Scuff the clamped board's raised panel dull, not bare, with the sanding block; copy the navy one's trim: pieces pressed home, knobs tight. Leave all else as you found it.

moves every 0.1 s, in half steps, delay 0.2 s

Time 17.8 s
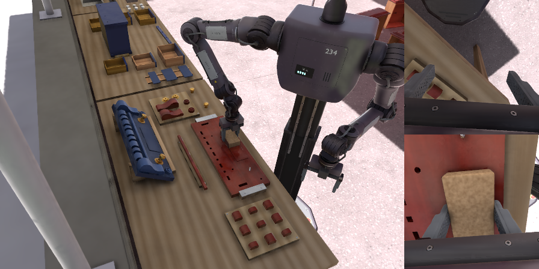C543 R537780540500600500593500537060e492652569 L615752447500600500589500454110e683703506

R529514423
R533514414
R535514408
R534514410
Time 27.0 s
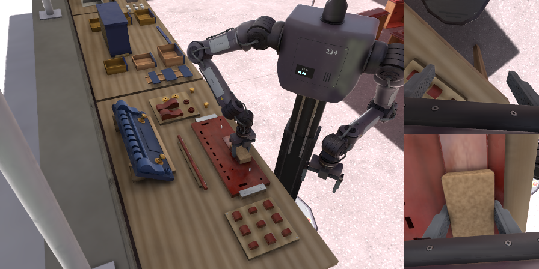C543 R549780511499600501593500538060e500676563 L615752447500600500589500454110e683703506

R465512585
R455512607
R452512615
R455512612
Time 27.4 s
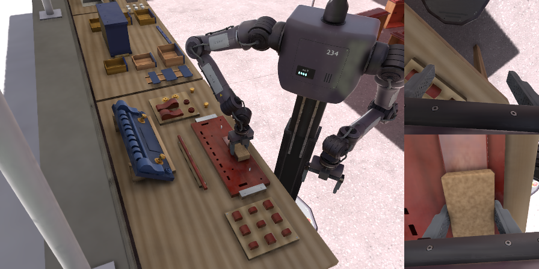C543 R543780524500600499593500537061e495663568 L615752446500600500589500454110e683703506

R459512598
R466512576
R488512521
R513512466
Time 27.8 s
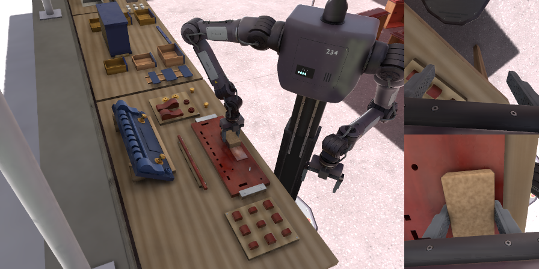C543 R536780543500600499593500537060e492650569 L615752447500600500589500454110e683703506

R532512420
R540512397
R543512389
R543512389e526590472
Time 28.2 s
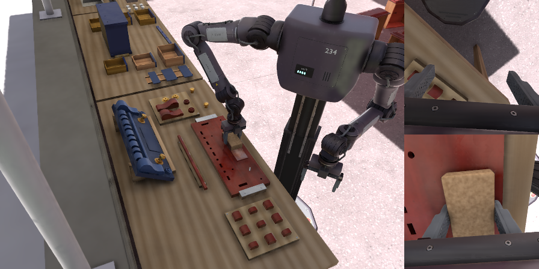C543 R541780531500600501593500537061e494660569 L615752447500600500589500454110e683703506

R537512402
R527512424
R505512482
R481512540
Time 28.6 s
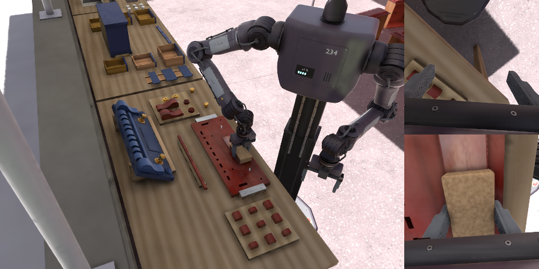C543 R549780511500600501593500538061e499676563 L615752447500600500589500454110e683703506

R463512584
R456512605
R453512613
R453512613
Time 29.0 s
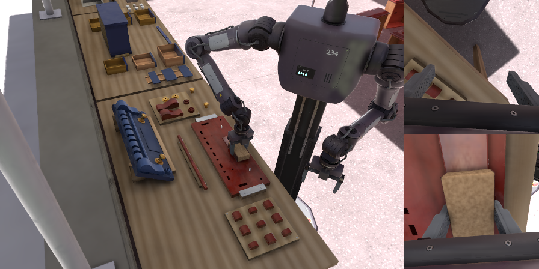C543 R543780524500600499593500537061e495663567 L615752446500600500589500454110e683703506

R458512599
R465512582
R477512552
hold
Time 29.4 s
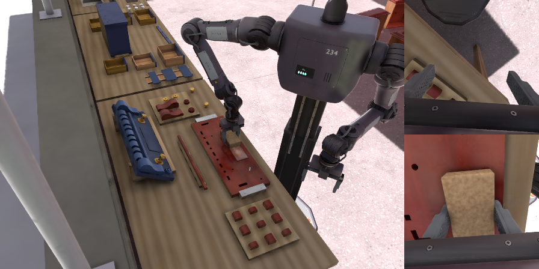C543 R535780543500600499593500537060e492650569 L615752447500600500589500454110e683703506

hold
hold
R507512483
R519512450
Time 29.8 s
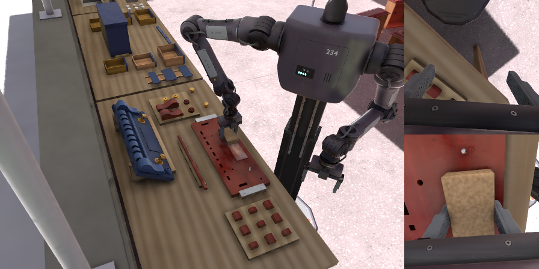C543 R535780545500600499593500537060e492649569 L615752446500600500589500454110e683703506

R533512414
R541512395
R544512387
R543512389
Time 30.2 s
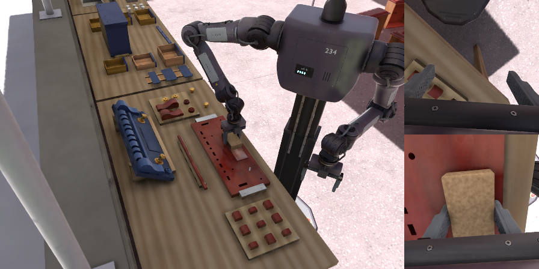C543 R541780531500600501593500537061e494660569 L615752447500600500589500454110e683703506

R537512402
R527512424
R505512482
R482512538
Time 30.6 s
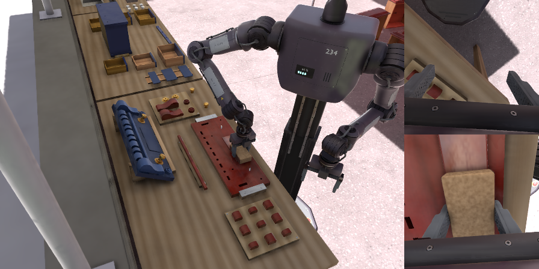C543 R549780511499600501593500538060e500676563 L615752447500600500589500454110e683703506

R466512583
R456512605
R452512615
R453512613
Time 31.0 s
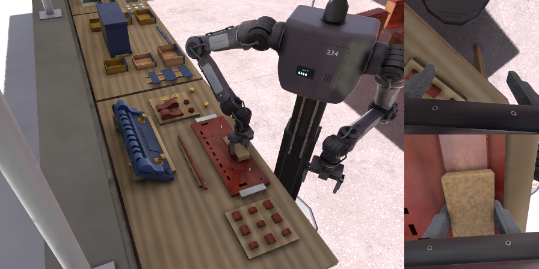C543 R543780524500600499593500537061e495663568 L615752446500600500589500454110e683703506

R458512599
R465512582
R477512552
hold
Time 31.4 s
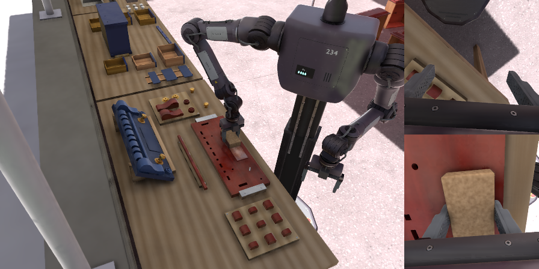C543 R535780543500600499593500537061e492650569 L615752447500600500589500454110e683703506

R494512513
hold
R495510511
R498504506
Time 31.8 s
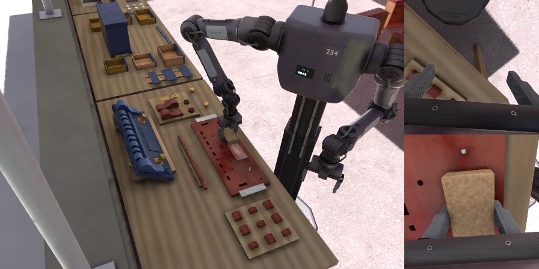C543 R535780545500600499593500537060e492649569 L615752446500600500589500454110e683703506

R503494499
R506480499
R504462498
R499440494500502500500
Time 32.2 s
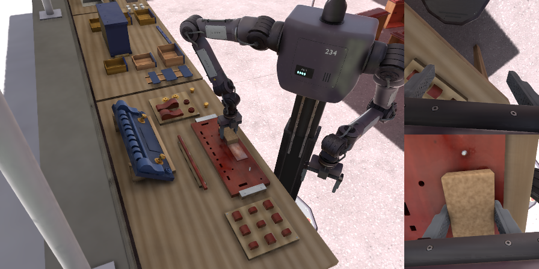C543 R535778545500600500593500537060e491648569 L615752447500600500589500454110e683703506

R491424484500506500500
R472432460500516500500
R450452435500526500500
R433478417500534500500
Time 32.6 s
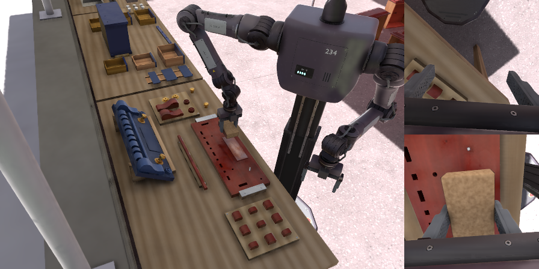C543 R531764541500600500595500531060e488634566 L615752447500600500589500454110e683703506

R424500408500538500500
R422510405500538500500
R422512405500538500500
R423510406502540501500
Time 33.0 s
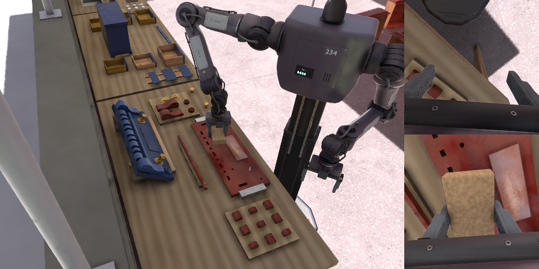C543 R515762521500600499600500504060e488637565 L615752447500600500589500454110e683703506

R425510404502540501500
R425510404500540500500
R423510406500538500500e503580452
R423510406501538503500
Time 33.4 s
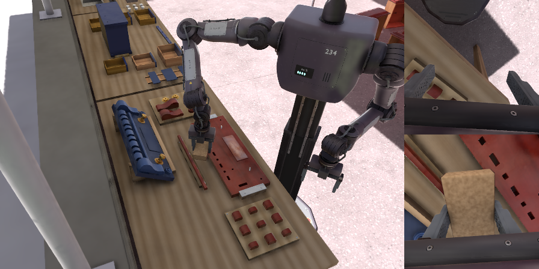C543 R497765499500600500596500473060e489655561 L615752447500600500589500454110e683703506

R425510404501538503500
R423510406499538502500
R425512407499538502500
R430524415502536501500
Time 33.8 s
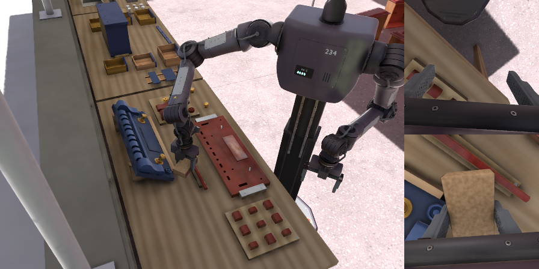C543 R479768477500600500584500446060e491671545 L615752447500600500589500454110e683703506

R437536425501532503500
R455552448501522503500
R476566474499512502500
R490558493
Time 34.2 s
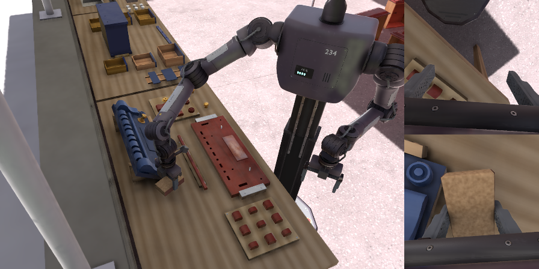C543 R466776460501600501569500428060e495678522 L615752447500600500589500454110e683703507

R495542504499502504500
R499526504
R502514504
hold
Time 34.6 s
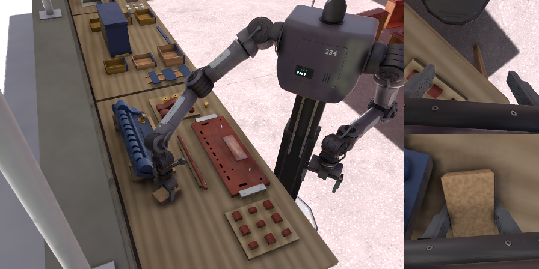C543 R464786459500600500567500426060e499681515 L615752447500600500589500454110e683703507

R501500503
hold
hold
R502500504501500498511
hold
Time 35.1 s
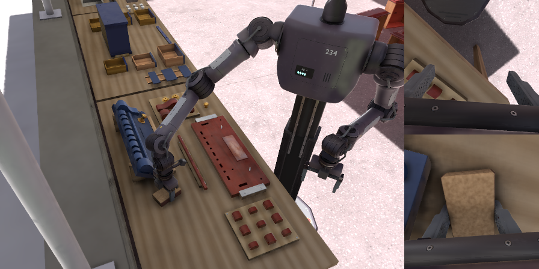C543 R464787459499600500568500426060e499682515 L615752447500600500589500454110e683703506

hold
R503500502502500501500
hold
hold
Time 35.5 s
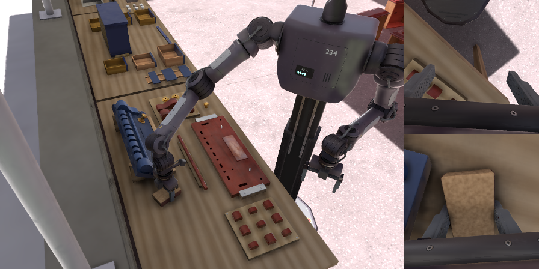C543 R464787459499600500568500426060e499681515 L615752447500600500589500454110e683703506

hold
R502498501
hold
hold
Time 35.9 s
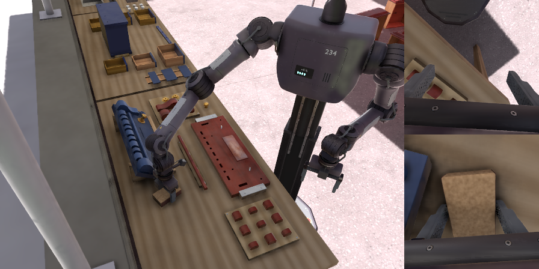C543 R464787459500600500568500426071e499682514 L615752447500600500589500454110e683703506

R503496502
R503482502
R503462502
R507436507
R516416516
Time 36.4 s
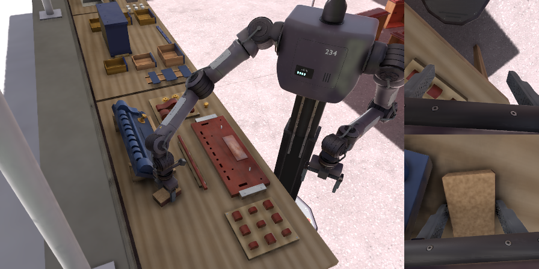C543 R464785459500600500568500426071e498681517 L615752447500600500589500454110e683703507

R535418538
R555432561e476472590
R561448582499506502500
R557458598497514505500
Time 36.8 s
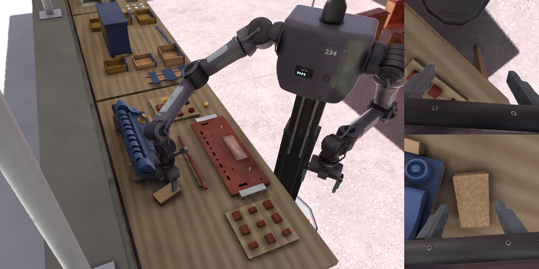C543 R469768464499600500568501426071e492675534 L615752447500600500589500454110e683703507

R547466613493522510500
R534474621492528516500
R526480623491532518500
R524480622491532518500
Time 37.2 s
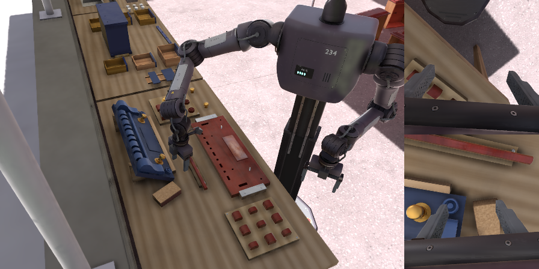C543 R480760487492600497558502418071e489657560 L615752447500600500589500454110e683703507

R526480620491532518500
R524480622491532518500e504368486
R523480624489532519500e510400485
R521478624491534521500
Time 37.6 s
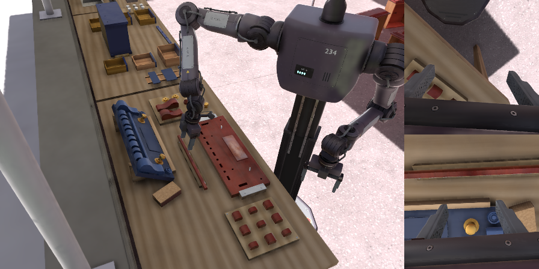C543 R485756515477597494535503406071e488624563 L615752447500600500589500454110e683703507

R520478629494534520500
R520480629498532521500
R519480626502532523500
R521478627502534523500
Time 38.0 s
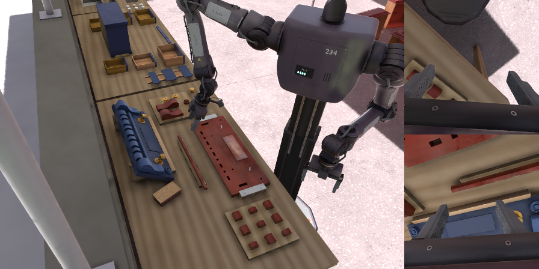C543 R489751543461592498510502400071e490614560 L615752447500600500589500454110e683703506

R523478628502534523500
R523478628502532523500
R522480623502532523500
R521480610501528520500
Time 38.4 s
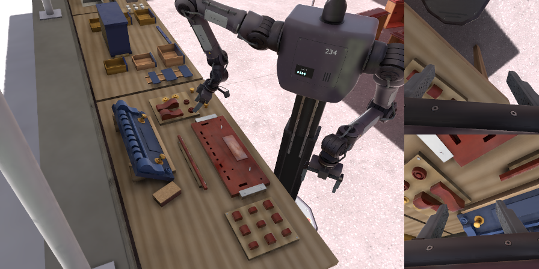C543 R494746572448584512483503401071e488624562 L615752447500600500589500454110e683703506

R516484585501522517500
R511490555501516513500
R507494529
hold
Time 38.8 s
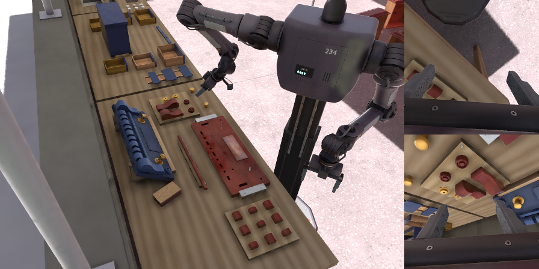C543 R498743594440577523464501407071e489634568 L615752447500600500589500454110e683703506

R503498499
hold
R502500501500500500474
R497510505501496496500
